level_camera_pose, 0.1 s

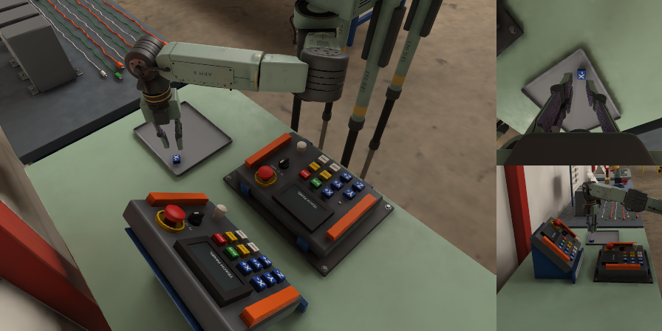R -222 626 606, 1 100 0, -99 1 -15, 23. Base. Camera 716, -3 77 63, 100 3 0
R445657401501600500401501485023 B500500500

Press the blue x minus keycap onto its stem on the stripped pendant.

R443663402500600500401500485023
